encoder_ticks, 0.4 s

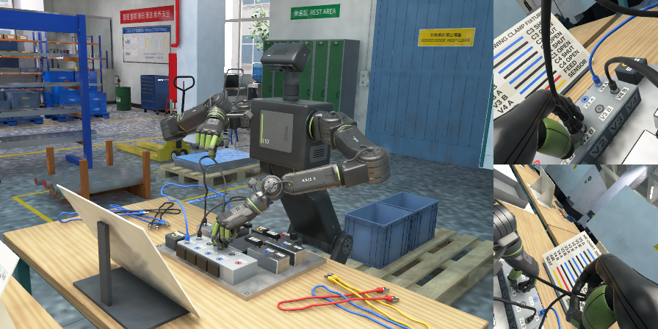R joints 80 19 -65 115 45 -81 47, 470 65 306, 29 13 -95, 73 61 31, 0, tips 17 34 107, 19 50 108, 7 45 63, -10 43 56, -22 42 51. L joints 73 58 -94 107 49 -33 46, 519 185 79, 10 -18 -98, -91 39 -16, 6, tips 16 -39 123, 26 -68 126, 5 -52 120, -10 -43 56, -22 -42 51. Torso joints 451. Base. Camera 1357 1113 612, -69 -69 -23, -71 70 3
2963,2269,1305,3359,2563,1131,2585,0,17,34,107,19,50,108,7,45,63,-10,43,56,-22,42,51,2875,2709,981,3261,2605,1674,2574,6,16,-39,123,26,-68,126,5,-52,120,-10,-43,56,-22,-42,51,451,0,0,2048

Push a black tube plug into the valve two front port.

2963,2269,1304,3359,2563,1131,2586,0,18,42,103,21,42,103,7,45,63,-10,43,56,-21,41,51,2876,2708,981,3261,2606,1673,2573,23,15,-30,124,24,-65,126,7,-70,126,-10,-40,63,-21,-39,58,451,0,0,2048
